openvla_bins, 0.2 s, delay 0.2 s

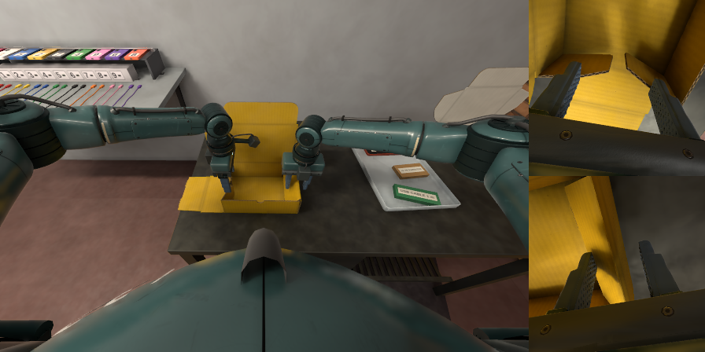R 102 28 620, -4 64 77, 100 4 3, 45. L -108 7 601, 1 64 77, -1 77 -64, 71. Base. Head 0 50. Camera 543, 0 -65 -76

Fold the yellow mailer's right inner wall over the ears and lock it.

131 128 132 157 128 127 31 128 128 128 128 128 128 168 128 128 128 128 128
